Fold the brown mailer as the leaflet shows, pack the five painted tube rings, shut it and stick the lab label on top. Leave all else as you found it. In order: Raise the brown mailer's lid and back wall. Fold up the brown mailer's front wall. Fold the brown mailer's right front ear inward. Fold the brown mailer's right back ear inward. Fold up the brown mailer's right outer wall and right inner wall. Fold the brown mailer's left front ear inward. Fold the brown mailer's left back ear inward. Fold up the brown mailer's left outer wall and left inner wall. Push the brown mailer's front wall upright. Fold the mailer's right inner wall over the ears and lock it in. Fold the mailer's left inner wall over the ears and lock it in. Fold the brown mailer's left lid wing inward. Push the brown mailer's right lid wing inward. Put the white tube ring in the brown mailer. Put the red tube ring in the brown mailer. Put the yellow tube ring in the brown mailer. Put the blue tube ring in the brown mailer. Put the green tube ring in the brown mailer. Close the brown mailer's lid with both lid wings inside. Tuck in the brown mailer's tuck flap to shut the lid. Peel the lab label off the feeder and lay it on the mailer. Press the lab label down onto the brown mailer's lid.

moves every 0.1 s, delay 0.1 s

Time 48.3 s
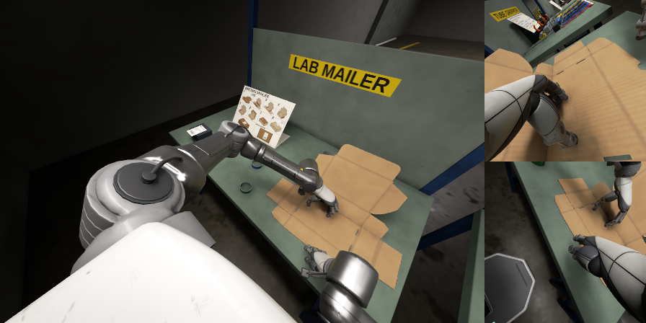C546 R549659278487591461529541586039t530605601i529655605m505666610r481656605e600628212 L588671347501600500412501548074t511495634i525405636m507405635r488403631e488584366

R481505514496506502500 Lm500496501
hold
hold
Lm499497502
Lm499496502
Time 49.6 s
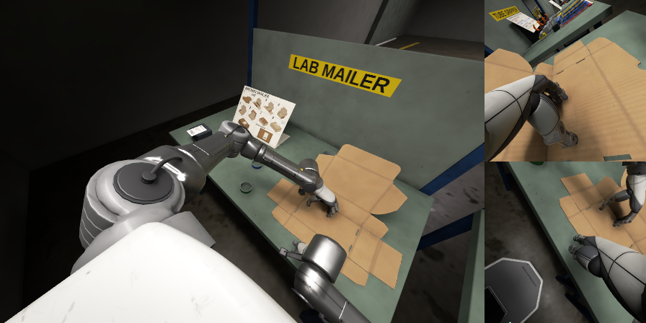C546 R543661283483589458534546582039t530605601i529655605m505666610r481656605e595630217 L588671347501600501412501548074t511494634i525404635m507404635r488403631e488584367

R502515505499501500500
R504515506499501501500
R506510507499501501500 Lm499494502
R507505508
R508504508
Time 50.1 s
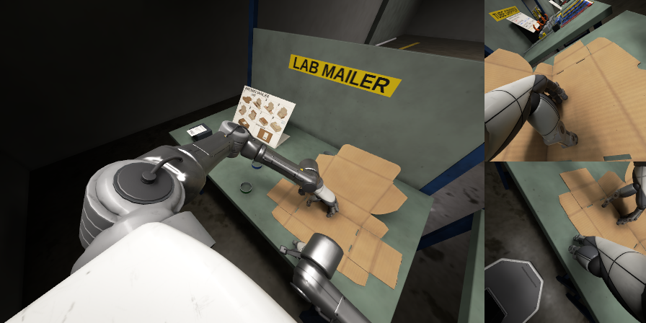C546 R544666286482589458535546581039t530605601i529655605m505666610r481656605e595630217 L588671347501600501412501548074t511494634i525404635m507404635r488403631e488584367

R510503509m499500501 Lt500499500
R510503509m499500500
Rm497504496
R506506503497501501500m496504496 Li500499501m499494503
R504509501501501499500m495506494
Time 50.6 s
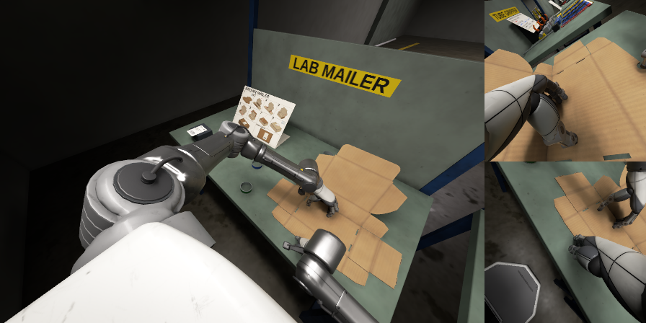C546 R547665289483590460536543583036t530605601i529655605m508658618r481656605e597629218 L588672347501600501412501548074t511494634i525403635m506404635r488403631e489584367

R504511499507500497500m494508492
R504512498510500496500m493510489e505501482 Lm499494502
R505511498512500495500m493512487 Li500501499
R507506500512500495500m492513485 Li500502499
R508501503511500495500m491514484 Lt500500501
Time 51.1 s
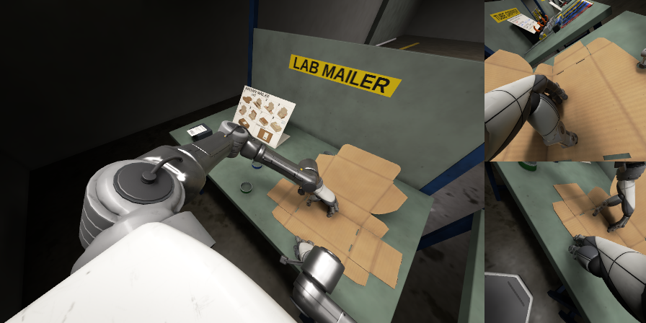C546 R548669288491597477537525590034t530605601i529655605m508655621r481656605e598630208 L588671347502600501412501548074t511494634i525403636m506404636r488403631e488584367

R510494506508500496500m491516483
R512490508506499497500m491519480
R515487511505499498500 Lm501494501
R517486513504499498500m491523474 Lt500502500m502495501
R519487515503499499500m491527470 Lt500503500
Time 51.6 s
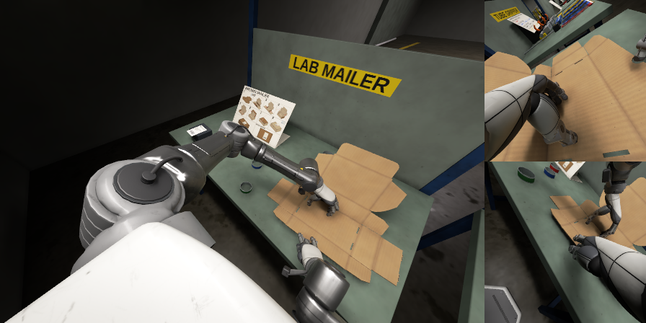C546 R551666290495599487534513593030t530605601i529655605m506647627r481656605e602627206 L588671348502600501412501548072t512492634i525404635m504402636r488403631e488584367

R519489516503498499500m490530466e515488507 Lt499503500
R514493512m492524468 Lt500499500i500502500m503500500
Rm494518473r501498503 Lt500493500i500504500m502502500
Rm495517473r502496507 Lt500488500i500507501m502504500
Rm496517471r503493510 Lt500489500i500505500
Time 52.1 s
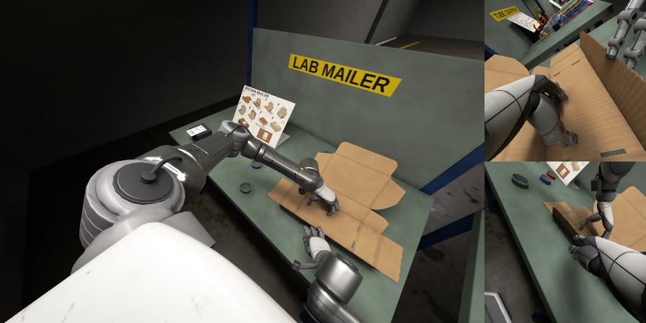C546 R557663294497599490531511595039t530605601i529655605m502665611r479664595e605624207 L588671348501600501412500548074t511493634i525405635m505401635r488403631e488583366

Lt500492500i500504500
R502498502m497516473r504490514 Lt500495500i500503500m501502500
R509498505501499500500m498515474r504489515 Lt500497500i500501500
R516498509501497500500r504488517
R521499513501497500500m498515475r504486518 Lt500498500
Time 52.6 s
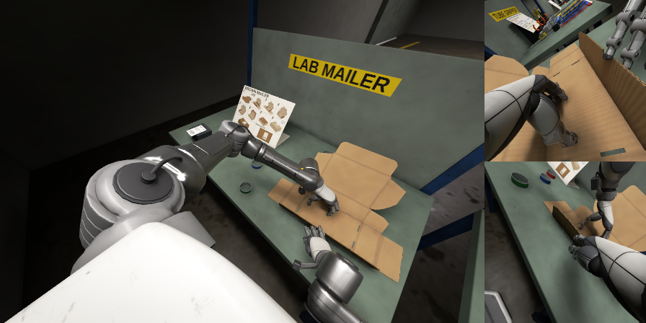C546 R559663295497599490530511595040t530605601i529655605m504667609r480666592e608622207 L588671348501600501412500548073t511493634i524405635m506402635r488403631e488583366

R523500517500498500500r503485520 Lt500499500i501500500
R523505520499499501500m496512478r503483522
R522506523m498504492r499499501
R519509521m499501498r498504495e506493510 Lt500499501m500502501
R515512517m502492516r496507492e504495509
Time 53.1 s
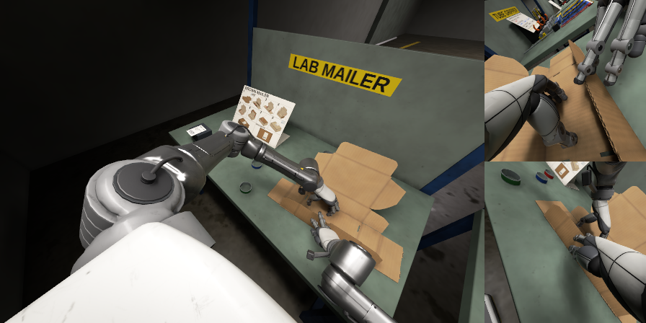C546 R569665304497599490526511596047t530605601i529655605m501681584r485649614e612618211 L588671347501600501412501548073t511493633i524405635m506402634r488403631e488583366

R510508511m503489520r495507492
hold
Rm501494509r494506494
Rm501493509r493506493
R502501500m500493510r493507492
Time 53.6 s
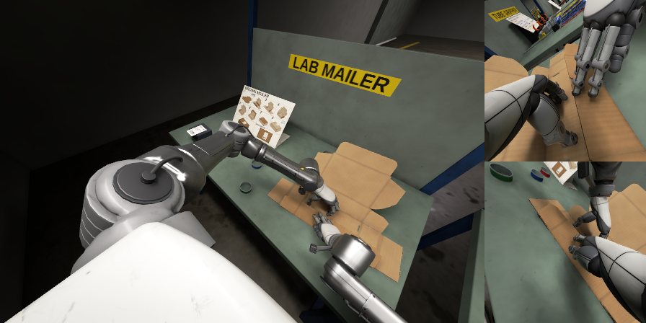C546 R572667307498600492526509596042t530605601i529655605m505672602r484651611e612618212 L588671348501600501412500548073t511493634i524405635m506403635r488403631e488583366

R497494491496500501500r493508491
R492486479494498502500m499493509r498504496
R493483467491493502500r503499502
R500486459490489502500m499495505r503498502
R514493457491488502500m499498501r502499501
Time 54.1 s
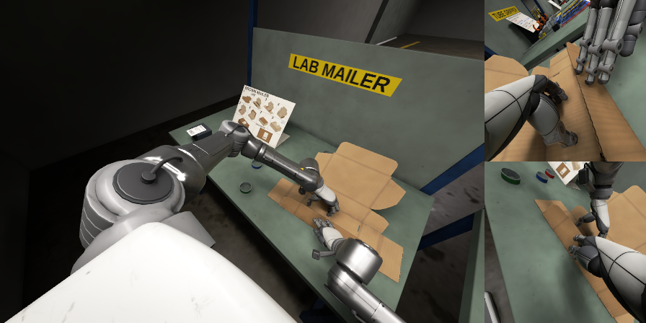C546 R570661297498599485520515597038t530605601i529655605m505664613r480659603e617613206 L588671347501600501412500548073t511493634i524405635m506403635r488403631e488583366

R528499457493490502500m500501498e527469461
R538503458495492501500m500503496r497496505e525465455
R543504458496494500500e521463453
R540504460497493501500m500502498r497497504
R537504461497491501500r498499501
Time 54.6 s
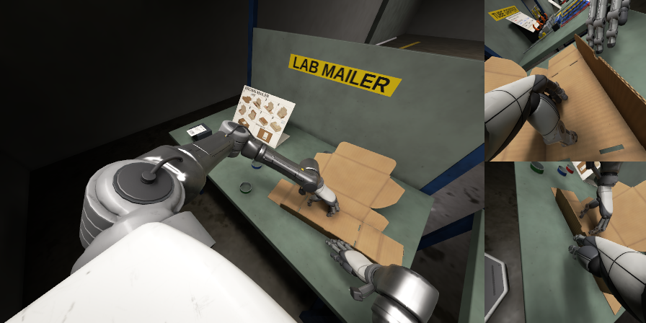C546 R583661278500597477503523597039t530605601i529655605m505664611r483657604e627600188 L588671347501600501412500548071t512492634i525405635m505402635r488403631e488583366

R534505463498487500500
R531506466499484500500
R530507468499483500500
R530507472499483500500
R532509487500483500500
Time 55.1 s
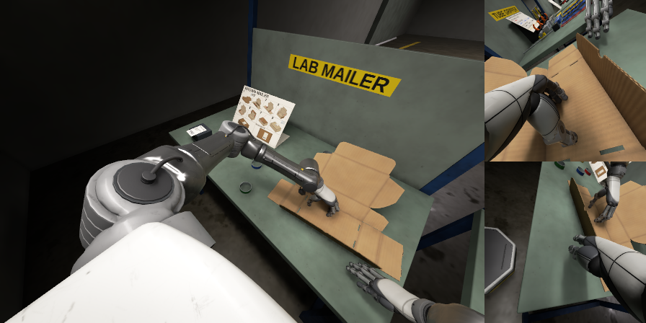C546 R603665257507597475476526594039t530605601i529655605m505666610r481656605e633577168 L588671347501600501412500548071t512492634i525406635m505403635r488403631e488584366

R533509504501484501500
R535503520501486501500
R535495532500487500500
R533490539500485500500
R529488541500483500500
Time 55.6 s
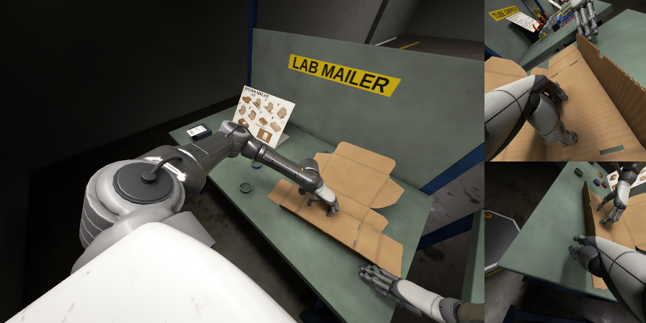C546 R621666264512597479451524584039t530605601i529655605m505666610r481656605e639568181 L588671347501600501412500548071t512492634i525406635m505403635r488403631e487583366

R522489544500483500500
R515491547500485499500
R509497548500487499500r498502498e501505550
R504501547500489500500m498503497e498508550
R493503543500489500500m498503496e495510545
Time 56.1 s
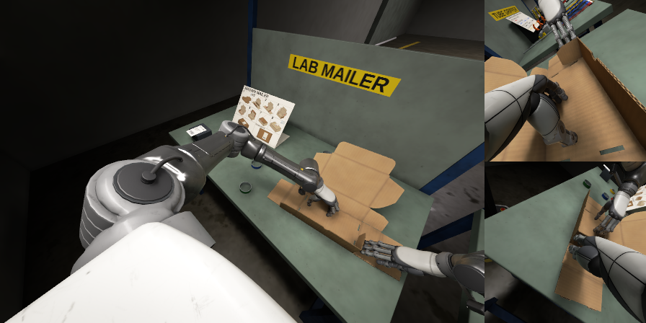C546 R631663286518597484430524567038t530605601i529653607m505664612r481657605e640568205 L587671347501600501412500548071t512492634i525406635m505403635r488403631e487583366

R482502536500489499500i500501498r501499501e494510538
R475504522500490499500i501501498m499500500e494510526
R476505509500493500500i501502498m500500501e496507513
R494499497500498500500i501502498m501500501
R516491490500504500500i501501498
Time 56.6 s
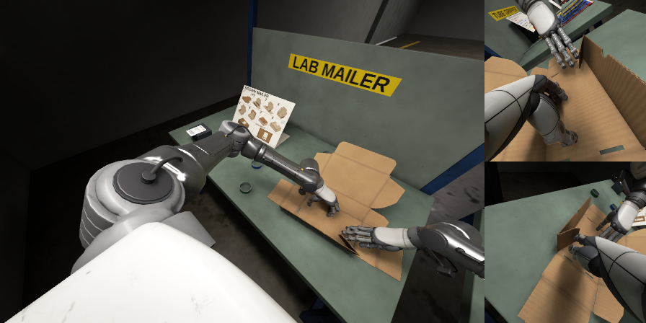C546 R623664298520597487420524555040t530605601i528655604m504666610r481656606e639571215 L588671347501600501412500548071t512492634i525406635m506403635r488403631e488583366

R533487483500508499500i501502497
R539488478499509499500i501501499
R542491476499508499500i500499501
R543495477499506499500e503491484
R545499480500506500500e502495491
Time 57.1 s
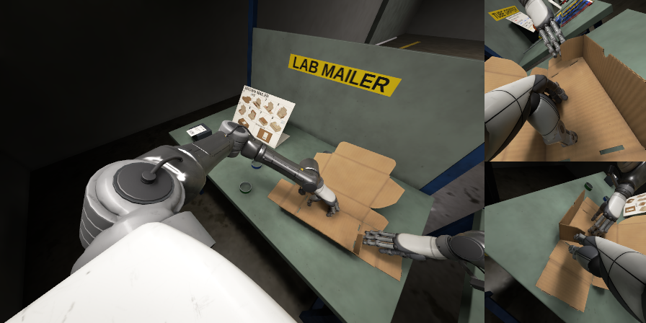C546 R641659288519597484428525564040t530605601i529655604m505666610r481656606e641565204 L587671347501600501412500548071t512492634i525405635m506403635r488403631e487583366

R546503485500505500500
R547505492501505500500
R545506499501504499500
R539506514502504497500
R532507529503504495500
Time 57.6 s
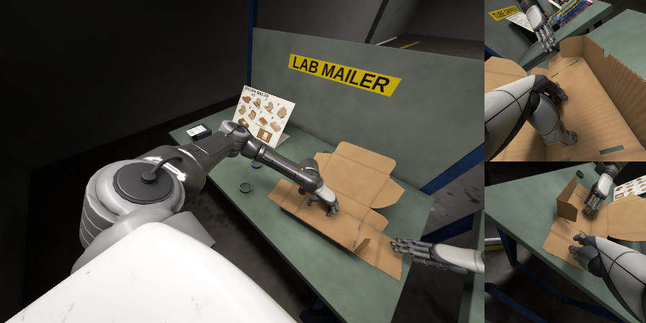C546 R663661283517597484433524570039t530605601i529655604m505666610r481656606e641567205 L587671347501600501412500548071t512492634i525406635m506403635r488403631e487583366

R527507539504504494500
R523506541504503494500e488513549
R513507541504501495500
R501507541503500495500
R486508537502498496500
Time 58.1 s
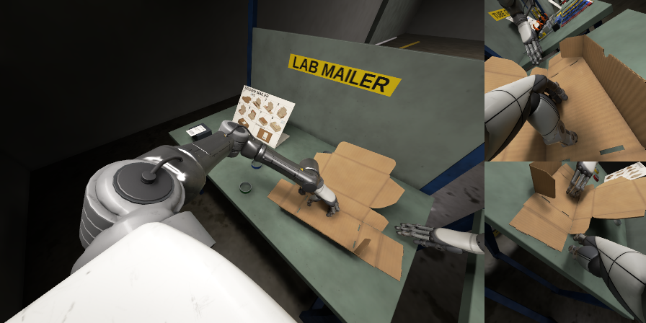C546 R677665302523597489439523576039t530605601i529655604m505666610r481656606e634576229 L587671347501600501412500548071t512492634i525406635m506403635r488403631e487583366

R477506531501496498500
R473503517499493500500
R471499504497493503500i501501499
R473493489495495504500e508491490
R472488481494498505500i501500500
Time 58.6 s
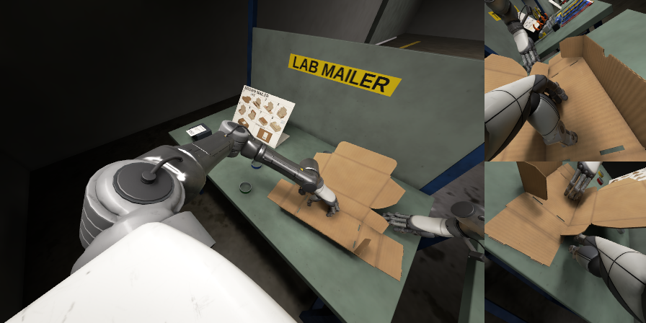C546 R665667311524597489433524570039t530605601i528654605m505666610r481656606e633576231 L587671347501600501412500548071t512492634i525406635m505403635r488403631e487583366

R468484480495502505500
R462484484497506505500i502501500
R456488492498508503500
R453494500499509502500i502501498
R453500510500510501500i500500499m501501498e501496500
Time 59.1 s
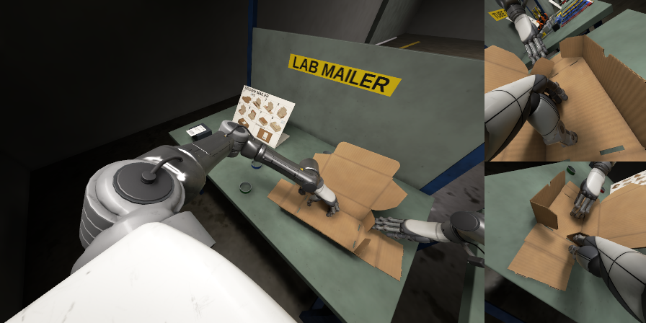C546 R649660303517597482436525573039t530605601i529655605m504665611r481656606e638569219 L587671347501600501412500548071t512492634i525406635m505403635r488403631e487583366

R457504518500511501500i499500499
R469509524500509501500i499499500
R483512522500506501500i499499500m500502498
R497506504500499500500i500503495
R508496483500494500500m500500501r499501499
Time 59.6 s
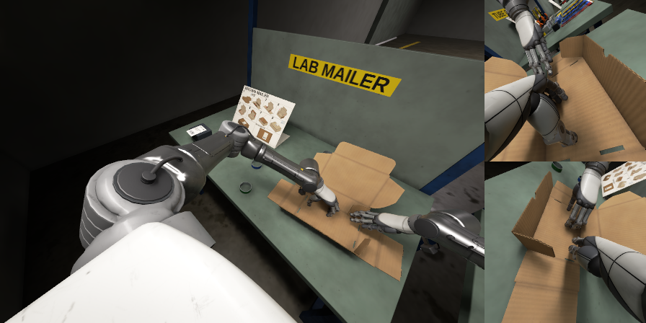C546 R631664312513597479448524582037t530605601i528649611m505667609r481656606e637571223 L588671347501600501412500548071t512492634i525406635m505403635r488403631e488583366

R516490466500492500500m500499501
R520489459500493500500
R523490456499498499500e509484467
R525492457498502499500m500499500
R529493461496502498500i500499500m500499500
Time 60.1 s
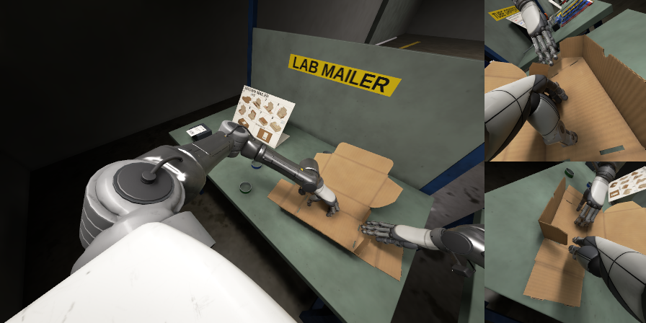C546 R640659293516597480442525577036t530605601i528652609m505663614r481657605e641563206 L587671347501600501412500548071t512492634i525406635m505403635r488403631e487583366

R533495464494500496500i501503496m500504495
R534495466493498495500
R534496467493498495500
R535496468493497495500i500504495e501491493
R533499470493497496500e500493495
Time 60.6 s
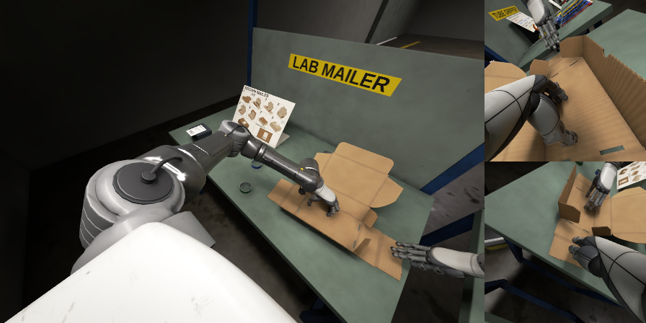C546 R658656274523593472443536574036t530605601i529652609m505663614r481657605e642558197 L587671347501600501412500548071t512492634i525406635m505403635r488403631e487583366

R525509478494498496500i500499500m500499500e500501502
R514519487495499496500i500503496
R506515495m500504495
hold
hold
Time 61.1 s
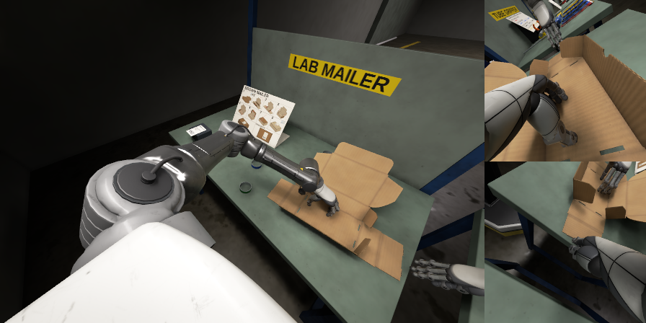C546 R667661265529589466443545569034t530605601i528651609m505660617r481657605e642560198 L587671347501600501412500548071t512492634i525406635m505403635r488403631e487583366

hold
Ri500499500
Ri501503496m500499500
Rm500503496
R498499502
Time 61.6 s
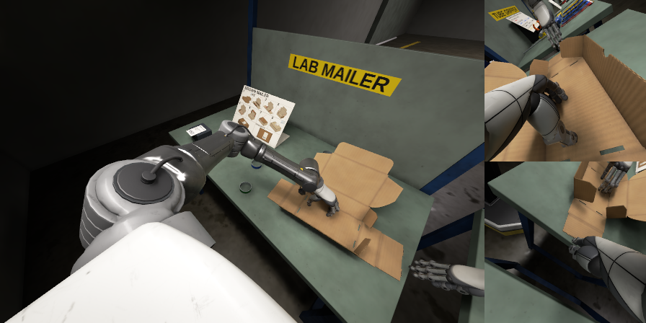C546 R668661265529589466443545569034t530605601i528650610m505660617r481657605e642560198 L587671347501600501412500548071t512492634i525406635m505403635r488403631e487583366

hold
hold
hold
R503504505
R507509510499499500500
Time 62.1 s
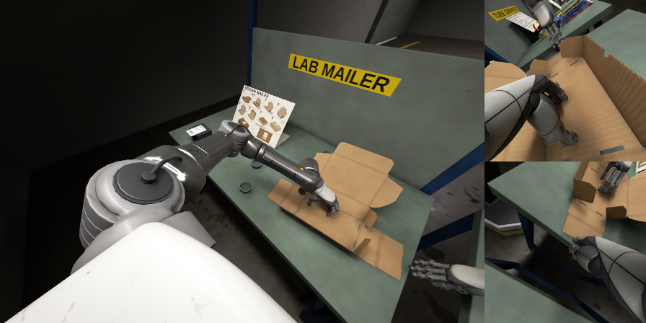C546 R667661265529589466443545569036t530605601i529652609m505662615r481657605e642560198 L587671347501600501412500548071t512492634i525406635m505403635r488403631e487583366

R507512513499498500500
R506511513500497500500
R500507511
R494505509m497504495
R491504508m497504494
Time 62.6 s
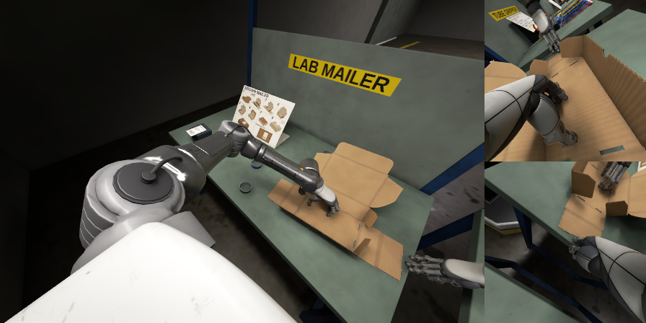C546 R670665271529590467440544567036t530605601i529652609m507662615r481657605e641565205 L588671347501600501412500548071t512492634i525406635m505403635r488403631e487583366

R491504508m497504493
R492504506m498505492
R494505504498500499500m497507489
R497507501502500503500m498509487
R498508500507500507500m498510485
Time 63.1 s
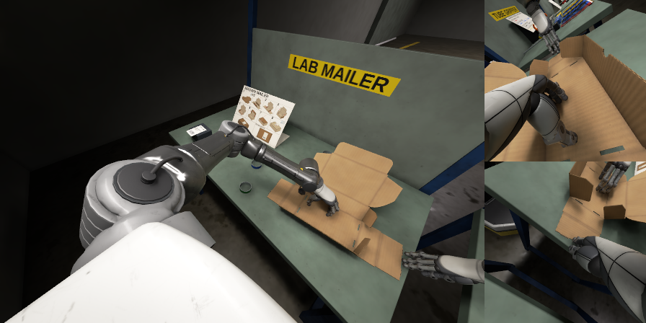C546 R668665273528591469440542568034t530605601i529652609m505658618r481657605e641566205 L588671348501600501412500548071t512492634i525406635m505403635r488403631e487583367

R499506500510500509500i500499500m499512486
R498501502511500510500i500503496m499513485
R494493505510500509500m500514485
R491486508508499507500m500515485
R488482510507499506500m501517483e501495496
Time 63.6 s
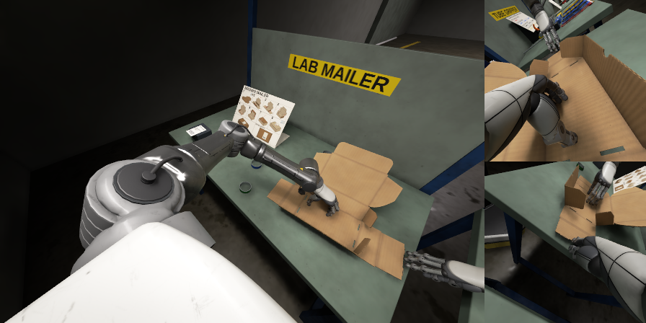C546 R667666273513598485436520574032t530605601i528651609m503655617r481657605e640569199 L587671347501600501412500548071t511493634i525406635m505404635r488403631e486583367

R487481512506499505500m501518482
R490482511505499504500m501501500
R491485509504498504500m501496506
R494491505502499503500m501494509
R497496502
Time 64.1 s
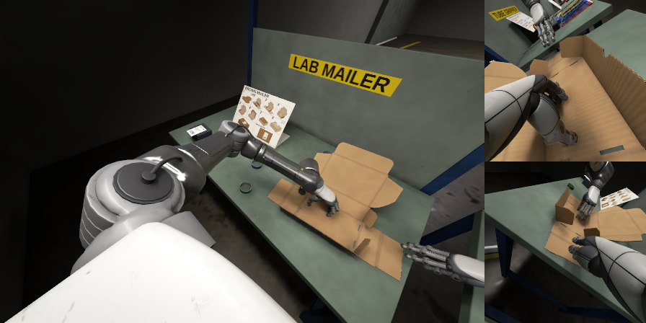C546 R662658278506600495433508574039t530605601i528652609m504669606r481657605e641567196 L587671347501600501412500548072t512492634i525406635m506403635r488403631e487583366

R499499501m500497503
hold
R501500500
R506500493496500497500
R512500486492501493500
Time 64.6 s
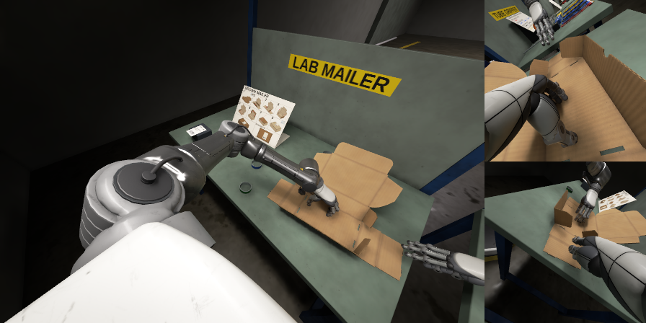C546 R662658277505600494433508574037t530605601i528652609m505665610r481657605e641566196 L587671347501600501412500548072t512493634i525406635m505403635r488403631e487583366

R515501484490501490500
R515503485488501489500
R511505490487501489500
R506508496487500489500e501495517
R503511500490500491500e500499518
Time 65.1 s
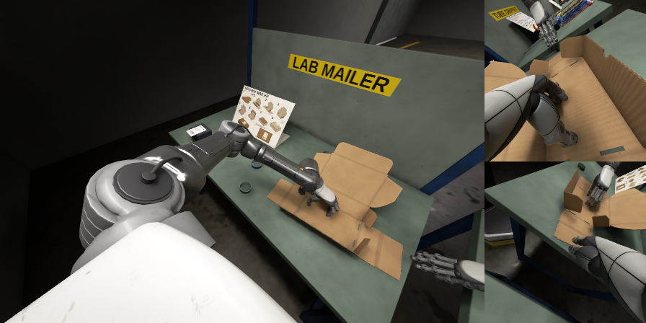C546 R670660269522594475438534571037t530605601i528652609m505665610r481657605e642562200 L587671347501600501412500548072t511493634i525406635m505404635r488403631e487583366

R500514501493500493500
R497516502496500496500
R495516504
R493510507
R489505508m500499502
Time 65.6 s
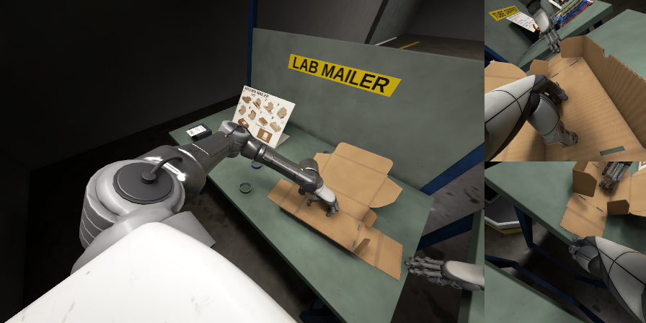C546 R670666270529590467441544568038t530605601i528652609m505666609r481657605e641565204 L587672347501600501412500548072t511493634i525406635m505404635r488403631e487584366

R488504508
R489504508
R491505506m501503497
R493506505496499498500m501504496
hold
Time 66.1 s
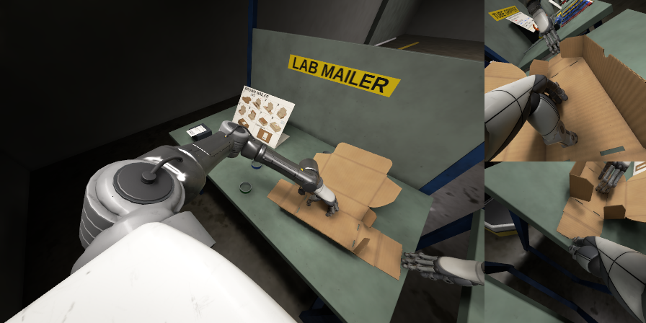C546 R667666273528591469441542569034t530605601i528652609m504658618r481657605e641565204 L588672348501600501412500548072t511493634i525406635m505404635r488403631e488584367

Rm501507493
Rm501509491
Rm501510489
R495507502496499499500m501511488
R495507502498499501500m501513485
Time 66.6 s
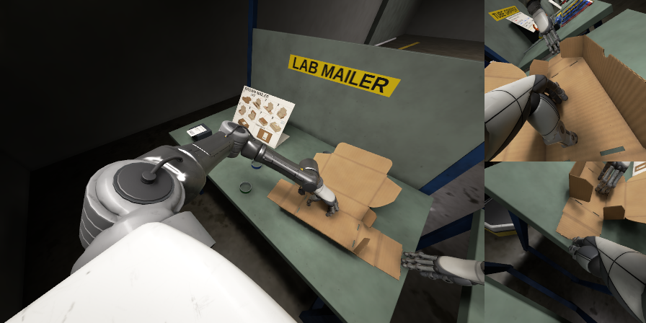C546 R667666273528591470441542569034t530605601i528652609m504658619r481657605e641566204 L588672348501600501412500548072t511493634i525406635m505404635r488403631e488584367

R495506502502499504500m502513484
R496507501505498507500m503514483
R497505501508498508500m503516480
R495500504509498509500m504516480
R493493506509499508500m505516479
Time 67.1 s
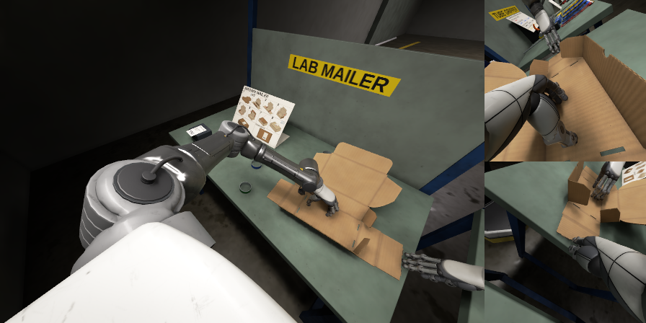C546 R667668272519596479438528573034t530605601i528652609m502657620r481657605e640569200 L587672347501600501412500548072t511493634i525407635m505404635r488403631e486583367

R490488508507499507500m505517477
R490486508506498505500i500503496
R490485509505498505500i500502496m504513481r500498503e501495499
R490485509504498505500i500498501m504513481r500497504
R490485509504498504500i500500499m504512481r500499501
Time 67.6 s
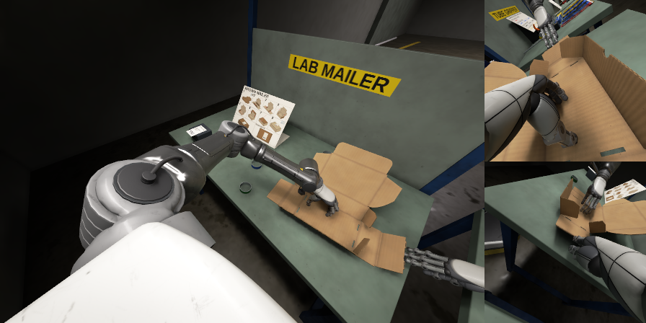C546 R664662275508599491435512575039t530605601i529656603m504665612r481657605e641567196 L587671347501600501412500548072t511494634i525407635m505404635r488403631e487583367

R491487508503498503500i499497502m504511483r500500499
R493492506i500500499m504509484r500500499
Ri500500499m502505490
Ri500501499m501504491
R499499501m500503491
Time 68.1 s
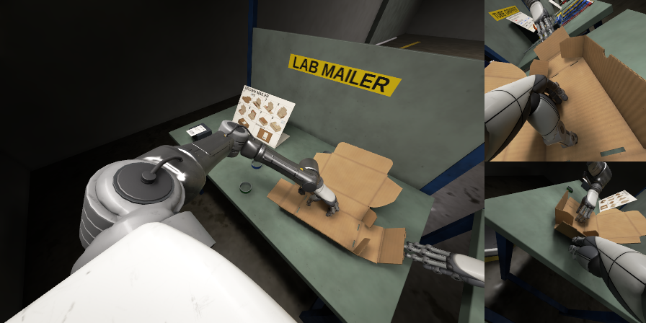C546 R661658277505600494433507574041t530605601i528652609m507672601r481656605e641566196 L587671347501600501412500548072t511494634i525407635m505404635r488403631e487583366

Ri500501498m499503492
Ri500502498m499503492
Rm498500497
Ri500501498m498499501
Ri500503496m498498503
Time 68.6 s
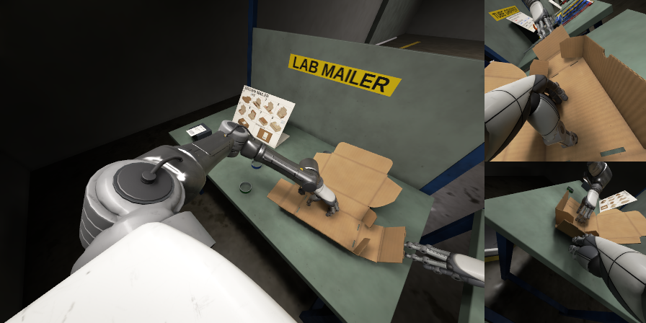C546 R661658277505600494433508574042t530605601i528653608m507674595r481656605e641566196 L587671347501600501412500548072t511494634i525407635m505404635r488403631e487583366

Ri500501498m498498504
Ri500501499m499498504
Ri500501499m499499504
Rm500499503
Ri501502497m500499502
